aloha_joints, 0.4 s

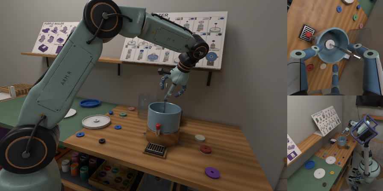R joints 47 18 79 38 82 -56, 441 -265 283, 32 39 -86, 94 -4 32, 74, tips 0 -45 147, 39 22 147, -39 23 147. Torso joints 165. Base. Camera -274 -387 484, 90 32 -29, 34 -94 5
[0.818, 0.308, 1.383, 0.669, 1.435, -0.971, 0.52, 0.000, -0.045, 0.147, 0.039, 0.022, 0.147, -0.039, 0.023, 0.147, 0.165, 0.000, 0.000, 0.000]

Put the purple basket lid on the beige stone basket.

[0.919, 0.397, 1.419, 0.592, 1.367, -1.128, 0.52, 0.000, -0.045, 0.147, 0.039, 0.022, 0.147, -0.039, 0.023, 0.147, 0.165, 0.000, 0.000, 0.000]
